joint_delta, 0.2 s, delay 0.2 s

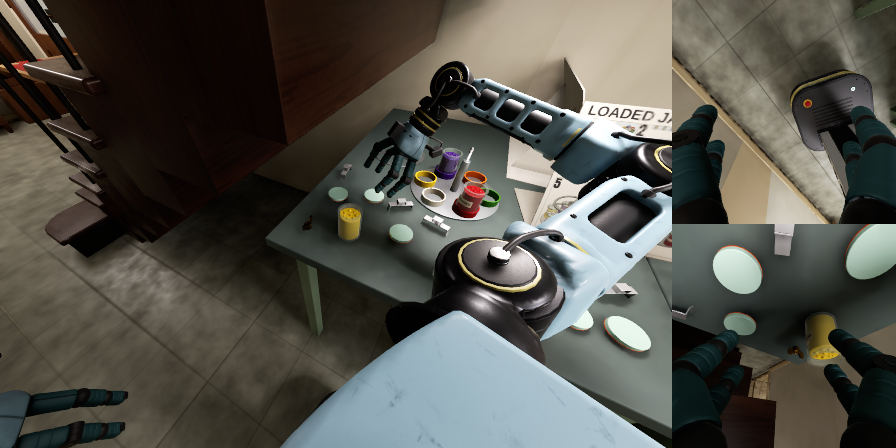R joints 76 116 -67 108 -55 81 29, 347 -472 119, 33 39 -86, -80 60 -4, 77, tips 19 -47 131, 19 47 131, -19 47 131, -19 -47 131. L joints 87 58 -78 129 -85 98 -39, 364 178 50, 0 0 -100, -34 -94 0, 112, tips 19 66 131, 19 -66 131, -19 -66 131, -19 66 131. Torso joints 519. Base. Head -47 46. Camera 106 -60 441, 47 -51 -72, -73 -68 0

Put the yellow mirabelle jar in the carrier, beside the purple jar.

R482416539558507573436501t500500500i500500500m500500500r500500500 L500501500501500500500500 B500500500 E501500
